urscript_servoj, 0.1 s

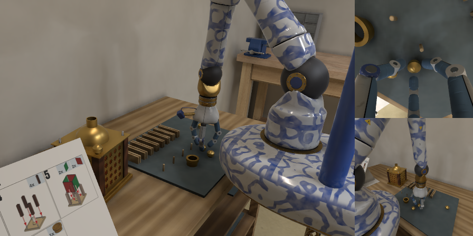R joints 9 35 -7 137 24 9 35, 351 -81 37, 0 0 -100, 28 -96 0, 32, tips 0 -24 147, 21 12 147, -21 12 147. Torso joints 577. Base. Camera -58 820 542, 46 -80 -39, -85 -52 6
servoj([0.1620, 0.6070, -0.1153, 2.3976, 0.4170, 0.1555, 0.6132])
rq_move(197)
set_thumb([0.000, -0.024, 0.147])
set_index([0.021, 0.012, 0.147])
set_middle([-0.021, 0.012, 0.147])
set_torso([0.577])
set_base([0.000, 0.000, 0.0000])

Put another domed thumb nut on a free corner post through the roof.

servoj([0.1840, 0.6347, -0.0899, 2.3937, 0.4240, 0.1261, 0.6049])
rq_move(196)
set_thumb([0.000, -0.025, 0.147])
set_index([0.021, 0.012, 0.146])
set_middle([-0.022, 0.012, 0.147])
set_base([0.000, 0.000, 0.0001])
